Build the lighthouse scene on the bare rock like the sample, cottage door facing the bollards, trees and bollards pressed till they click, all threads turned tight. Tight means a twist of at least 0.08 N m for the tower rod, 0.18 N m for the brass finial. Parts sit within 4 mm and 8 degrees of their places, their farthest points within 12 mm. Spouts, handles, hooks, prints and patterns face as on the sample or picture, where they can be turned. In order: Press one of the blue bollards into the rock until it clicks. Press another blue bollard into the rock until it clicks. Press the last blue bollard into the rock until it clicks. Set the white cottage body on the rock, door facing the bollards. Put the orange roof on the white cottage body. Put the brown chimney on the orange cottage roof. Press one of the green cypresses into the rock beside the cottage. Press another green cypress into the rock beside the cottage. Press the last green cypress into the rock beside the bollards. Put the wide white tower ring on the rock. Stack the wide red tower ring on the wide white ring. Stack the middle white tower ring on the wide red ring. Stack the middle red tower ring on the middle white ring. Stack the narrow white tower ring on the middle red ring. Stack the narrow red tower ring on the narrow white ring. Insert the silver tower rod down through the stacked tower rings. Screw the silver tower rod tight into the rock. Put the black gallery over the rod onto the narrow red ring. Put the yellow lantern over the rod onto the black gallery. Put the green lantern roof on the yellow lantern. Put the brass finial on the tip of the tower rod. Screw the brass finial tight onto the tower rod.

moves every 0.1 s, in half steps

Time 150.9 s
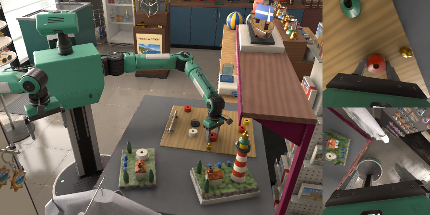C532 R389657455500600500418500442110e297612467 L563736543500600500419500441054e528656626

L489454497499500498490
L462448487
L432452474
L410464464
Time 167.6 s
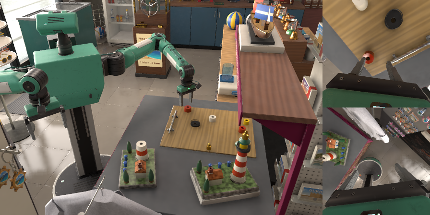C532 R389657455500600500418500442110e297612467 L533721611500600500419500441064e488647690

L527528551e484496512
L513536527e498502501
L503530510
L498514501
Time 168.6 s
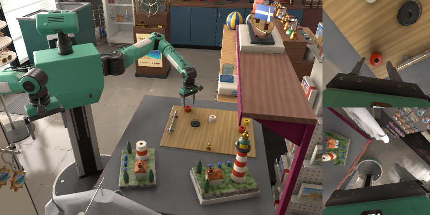C532 R389657455500600500418500442110e297612467 L536727616500600500419500441064e486646692

hold
L497498499
hold
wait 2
L496514500
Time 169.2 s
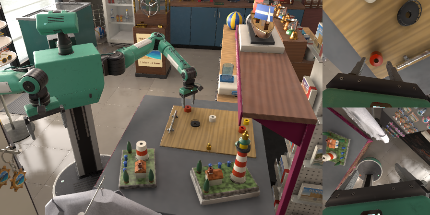C532 R389657455500600500418500442110e297612467 L536728616500600500419500441064e486646691

L496532500
L498538501
L498532501
L498518501
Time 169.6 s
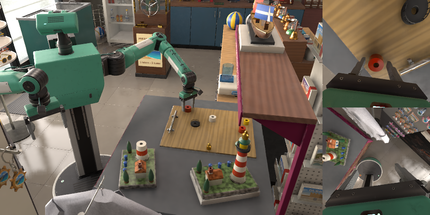C532 R389657455500600500418500442110e297612467 L536735616500600500419500442064e488646690

hold
hold
L496498500500498500477
hold
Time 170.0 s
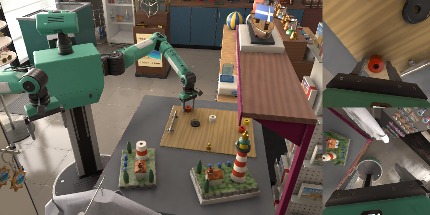C532 R389657455500600500418500442110e297612467 L536736616500600500419500441051e489646690

L498498501500500500500
hold
L498494501
L497476499500500500491e497506502
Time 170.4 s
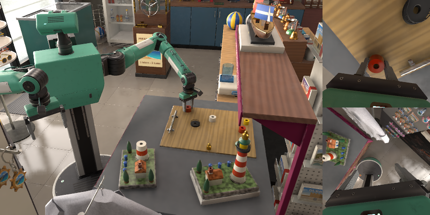C532 R389657455500600500418500442110e297612467 L536735616500600500419500441046e489646690

L494456494
L480446473
L464448445
L453458423e534506476
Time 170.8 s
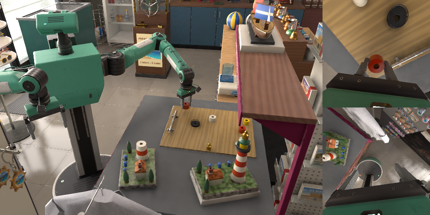C532 R389657455500600500418500442110e297612467 L531725608500600500419500441045e489646689

L447470413e547514461
L445476409
L444478410
L444476410
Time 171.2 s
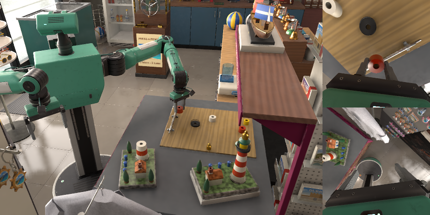C532 R389657455500600500418500442110e298612467 L519720588500600500419500441045e500648680

L444476410
L444476410
L444476410
L445476409
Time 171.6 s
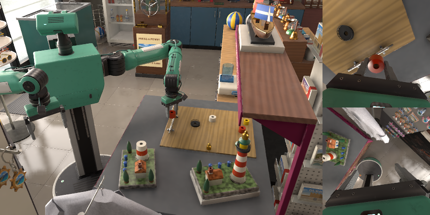C532 R389657455500600500418500442110e297612467 L507716568500600500419500441045e513650663

L445476409
L444476410
L444476410e547502381
L445474409e539498376
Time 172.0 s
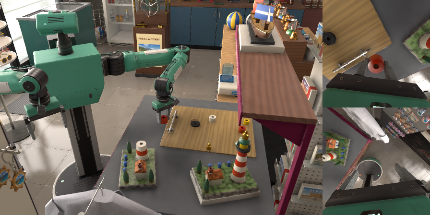C532 R389657455500600500418500442110e297612467 L496711548500600500419500441045e524651640

L445476409e529496375
L444476410e522496374
L444476410e510492377
L445476412
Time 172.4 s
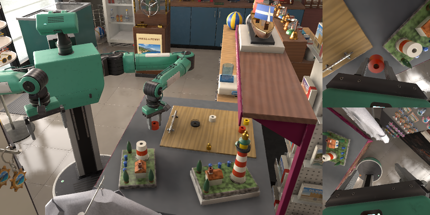C532 R389657455500600500418500442110e297612467 L484706528500600500419500441045e529650613

L446476411
L445474409
L447478413
L455488429
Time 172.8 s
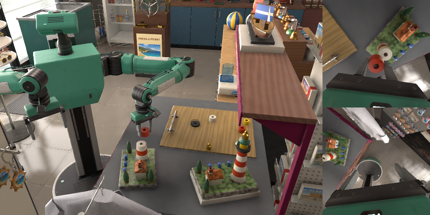C532 R389657455500600500418500442110e297612467 L473702509500600500419500441045e527648588

L466500448e484496436
L481518472e489504460
L491530489e495512480
L497522499
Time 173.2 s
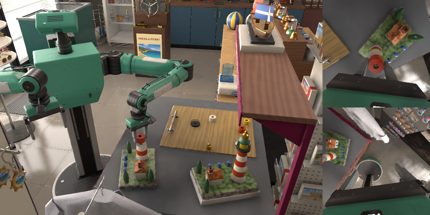C532 R389657455500600500418500442110e297611467 L469707503500600500419500441045e524649579

hold
hold
L499498503
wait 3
L499500503
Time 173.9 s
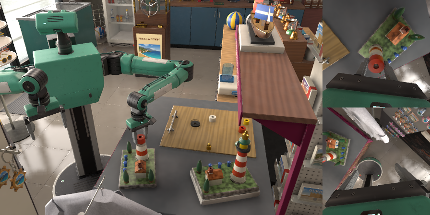C532 R389657455500600500418500442110e297611467 L469707503500600500419500441045e524650579

hold
hold
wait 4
Re505512501 L500506500e499514494
L500514500
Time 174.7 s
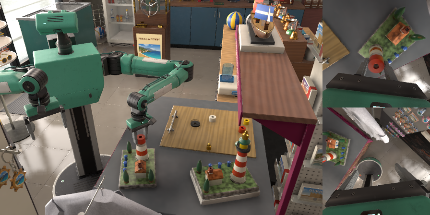C532 R389657455500600500418500442110e297612467 L470708503500600500419500441045e524651579

L501516502
L500512500
hold
L498500501
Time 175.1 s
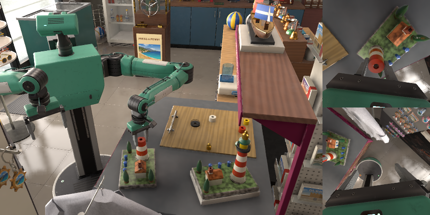C532 R389657455500600500418500442110e297613467 L470711503500600500419500441045e524652579

hold
hold
L499500503500500500514
hold
hold
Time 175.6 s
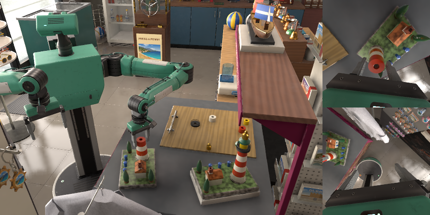C532 R389657455500600500418500442110e297613467 L470711503500600500419500441059e525653579

hold
L498484501
L498464501
L504444507
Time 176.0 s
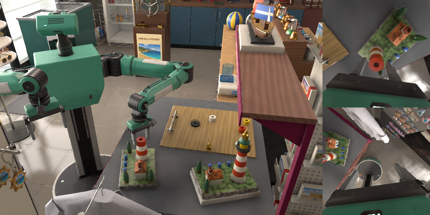C532 R389657455500600500418500442110e297613467 L470708503500600500419500441059e525651579

L515430519
L537442536
L562476556e517492573
Re503502498 L578504568e518502596
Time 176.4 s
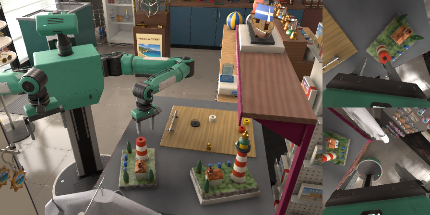C532 R389657455500600500418500442110e297612467 L478697510500600500419500441059e527648590

L583518572e514508605
L583522572e507516600
L582518570e502512600
L581520573e495508595
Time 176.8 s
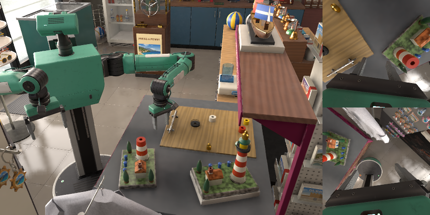C532 R389657455500600500418500442110e297613467 L496701525500600500419499441059e529650613

L581520573
L582520570
L582520570
L582520570
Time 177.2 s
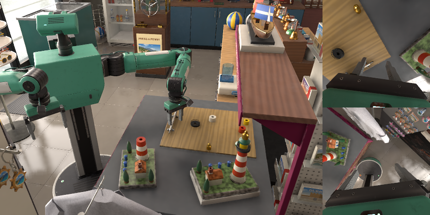C532 R389657455500600500418500442110e297613467 L515706541500600500419499441059e526651634

L579520570
L580518571
L580518571
L581520569
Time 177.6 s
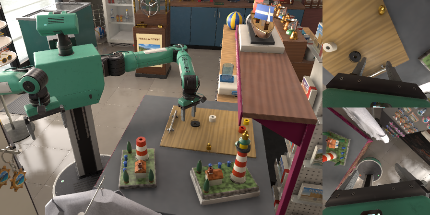C532 R389657455500600500418500442110e297613467 L533711556499600500419499441059e521651649

L582520570
L582518570
L580518571e484502532
L579520570e489506525
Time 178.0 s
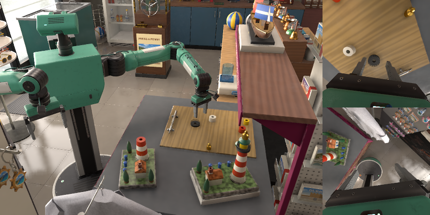C532 R389657455500600500418500442110e297613467 L551716571500600500419500441059e517651658

L582520570e490502519
L575520565e495498512
L562524556e499498505
L543530538e502500496
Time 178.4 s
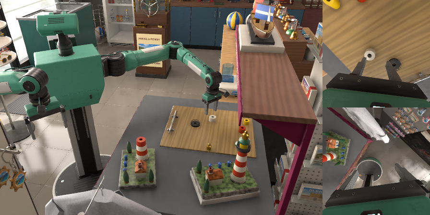C532 R389657455500600500418500442110e297613467 L568721585499600500419500441059e515651661

L523536519e506502494
L506530506
L498514501
hold
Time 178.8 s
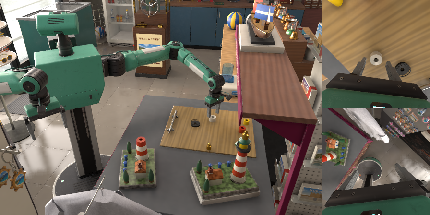C532 R389657455500600500418500442110e297613467 L571727587500600500419500441059e515651660

L498496501
hold
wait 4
L496496500
hold
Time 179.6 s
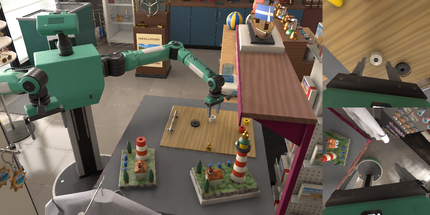C532 R389657455500600500418500442110e297613467 L571727587500600500419500441059e515651660

L497496499
hold
hold
L497514502
L498534504
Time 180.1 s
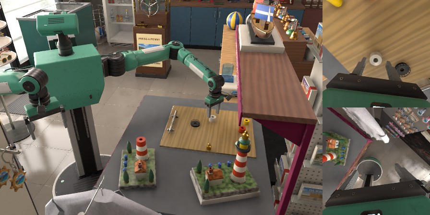C532 R389657455500600500418500442110e297613467 L571728587500600500419500441059e515651660

L499540503
L499534503
L498518501
hold
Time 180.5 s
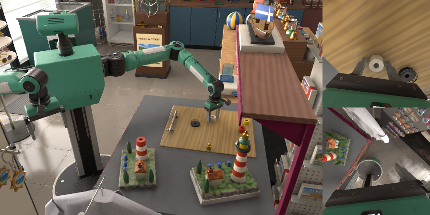C532 R389657455500600500418500442110e297613467 L571736587500600500419500441059e516651658

L496498500
L496498500500500500477
hold
hold
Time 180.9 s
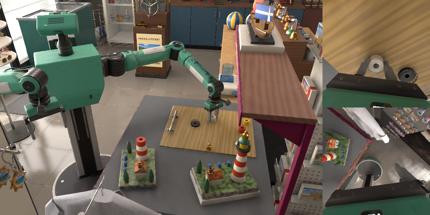C532 R389657455500600500418500442110e297613467 L571736587500600500419500441043e516651658

hold
L498494501
L498474501
L493454495500500500490
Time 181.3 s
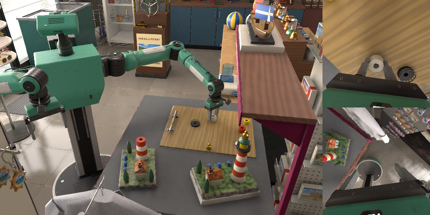C532 R389657455500600500418500442110e297613467 L571733587500600500419500441042e516651659

L469444479
L447444459
L429452444
L419464436
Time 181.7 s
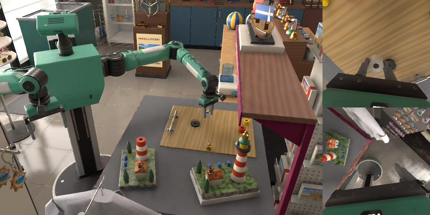C532 R389657455500600500418500442110e297613467 L559723578500600500419500441042e516651660

L415470433
L415472433
L414470432
L414470432
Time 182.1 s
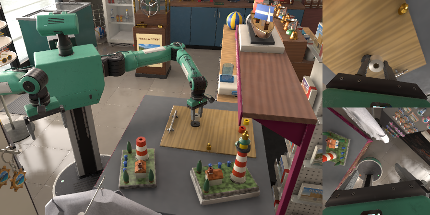C532 R389657455500600500418500442110e297613467 L541717563500600500419500441042e518651655

L414470432
L415472433
L415470433
Re503502498 L417470432e525498430
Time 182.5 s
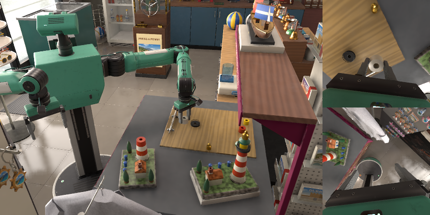C532 R389657455500600500418500442110e297613467 L523711548500600500419500441042e523652643

L417470432
L417468432499500498500
L415472433
L415472433
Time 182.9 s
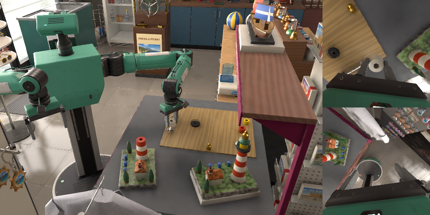C532 R389657455500600500418500442110e297613467 L505705533501600500419501441042e528651626

L415470433e509490400
L415470433e505486396
L415470433e500486396
L415472433e494488393
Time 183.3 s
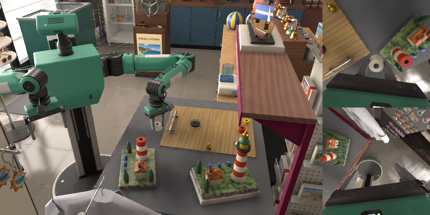C532 R389657455500600500418500442110e297613467 L487699518500600500419500441042e529649605

L415470433e487482394
L420472438e482486397
L432482447e480490413
L449498460
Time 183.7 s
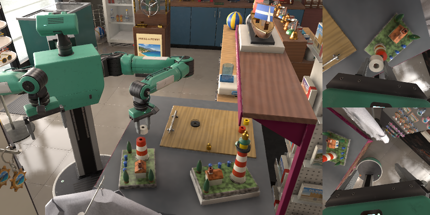C532 R389657455500600500418500442110e297613467 L472695505501600500419501441042e526645584

L471518478
L488526491
L496522500
hold
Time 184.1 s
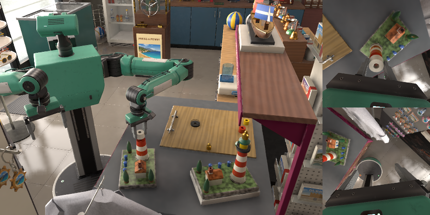C532 R389657455500600500418500442110e297613467 L469700503500600500419500441042e524647579

hold
hold
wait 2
L501500502
hold
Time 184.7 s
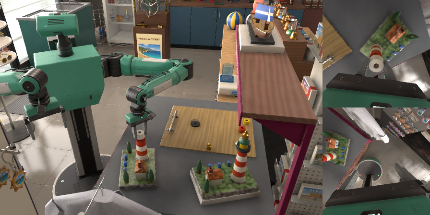C532 R389657455500600500418500442110e297613467 L469700503500600500419500441042e524647579

hold
L499498503
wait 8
L498506501
L500516500
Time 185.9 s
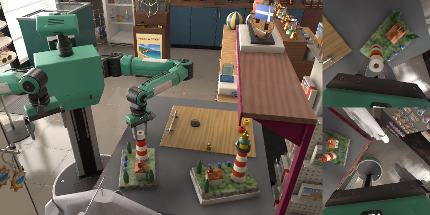C532 R389657455500600500418500442110e297613467 L469701503500600500419500441042e524648579

L500518500
L500514500
hold
hold
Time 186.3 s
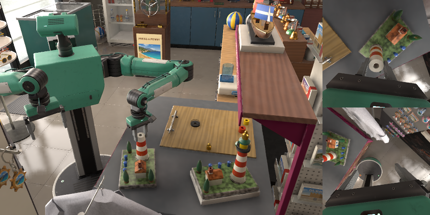C532 R389657455500600500418500442110e297613467 L470704503500600500419500441042e524649579

L499500503500500500514
hold
hold
L498498501
L498494501
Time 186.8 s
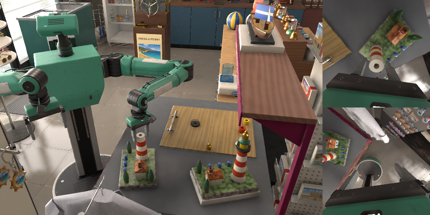C532 R389657455500600500418500442110e297613467 L470704503500600500419500441056e524649579

L498476501
L499456503
L511436507
L527432515
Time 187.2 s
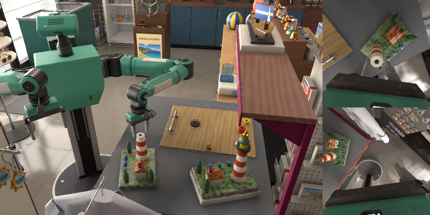C532 R389657455500600500418500442110e297613467 L471696503500600500419500441056e525646580

L556458525
L583492535e517500569
L597512541
L597518541
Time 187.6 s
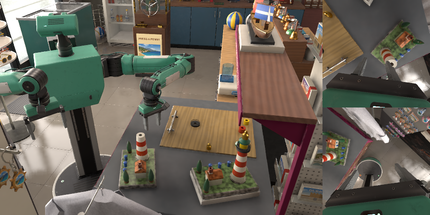C532 R389657455500600500418500442110e297613467 L487692510500600500419500441056e528646594

L596522542
L595522540
L595522540
L595520540
